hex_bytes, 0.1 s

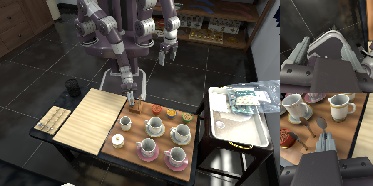R -57 756 624, 17 44 -88, -98 0 -19, 5. L 159 599 834, 0 100 0, -80 0 -60, 78. Base. Camera 822, -1 73 69, 100 1 0

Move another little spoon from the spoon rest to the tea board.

7FC802801800800800CD48008008008008008002AD800800800
